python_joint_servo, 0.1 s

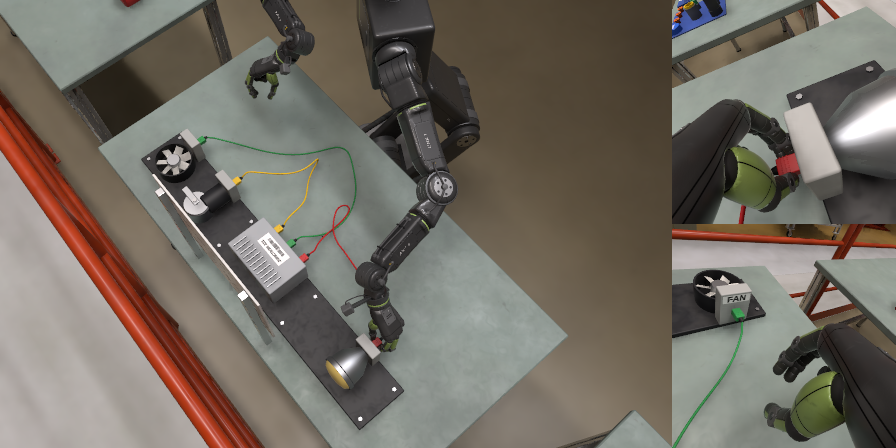R joints 80 10 -87 117 38 -106 125, 420 64 175, 16 26 -95, 93 -35 6, 30, tips 15 24 124, 23 69 125, 6 69 125, -10 40 66, -22 39 60. L joints -29 65 41 64 31 -71 98, 211 841 61, 27 15 -95, 57 -82 3, 13, tips 12 -33 123, 24 -60 126, 11 -62 125, -10 -43 56, -22 -42 51. Torso joints 439. Base. Camera 328 1246 1787, -3 -41 -91, -99 16 -3
right.servo_j([1.397, 0.168, -1.519, 2.045, 0.669, -1.844, 2.176])
right.gripper.move(0.030)
right.move_thumb(0.015, 0.024, 0.124)
right.move_index(0.023, 0.069, 0.125)
right.move_middle(0.006, 0.069, 0.125)
right.move_ring(-0.010, 0.040, 0.066)
right.move_little(-0.022, 0.039, 0.060)
left.servo_j([-0.507, 1.140, 0.708, 1.116, 0.543, -1.247, 1.703])
left.gripper.move(0.013)
left.move_thumb(0.012, -0.033, 0.123)
left.move_index(0.024, -0.060, 0.126)
left.move_middle(0.011, -0.062, 0.125)
left.move_ring(-0.010, -0.043, 0.056)
left.move_little(-0.022, -0.042, 0.051)
torso.move(0.439)
base.move(0.000, 0.000, 0.000)

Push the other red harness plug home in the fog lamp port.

right.servo_j([1.394, 0.171, -1.522, 2.047, 0.665, -1.841, 2.178])
right.move_middle(0.006, 0.068, 0.126)
right.move_little(-0.021, 0.039, 0.060)
left.servo_j([-0.543, 1.135, 0.725, 1.137, 0.554, -1.242, 1.712])
left.gripper.move(0.000)
left.move_thumb(0.019, -0.071, 0.103)
left.move_index(0.020, -0.039, 0.117)
left.move_middle(0.005, -0.042, 0.116)
left.move_little(-0.022, -0.042, 0.050)
torso.move(0.441)
